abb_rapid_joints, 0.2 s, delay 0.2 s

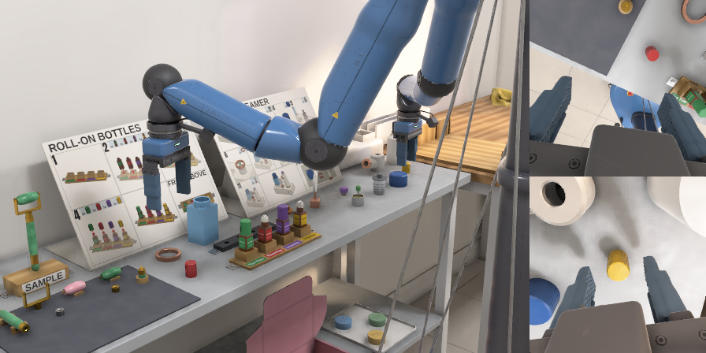R joints 62 25 57 0 -82 -52, 309 -653 43, 0 0 -100, -19 -98 0, 54. L joints 12 18 97 0 -115 -12, 522 309 207, 0 0 -100, 0 -100 0, 94. Torso joints 818. Base. Camera -252 1427 681, 43 -85 -31, -90 -45 -1
T_ROB_R: MoveAbsJ [62.4,24.7,57.2,0.0,-82.1,-51.5], vmax, fine, tool0;
T_ROB_R: g_MoveTo 53.8;
T_ROB_L: MoveAbsJ [11.9,18.2,96.8,0.0,-115.0,-11.9], vmax, fine, tool0;
T_ROB_L: g_MoveTo 94.0;
Set_torso [818.4];
Set_base [0.0,0.0,0.0];

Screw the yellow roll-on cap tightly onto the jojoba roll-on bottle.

T_ROB_R: MoveAbsJ [62.4,25.6,53.6,0.0,-79.5,-51.5], vmax, fine, tool0;
Set_base [0.0,-0.1,0.0];
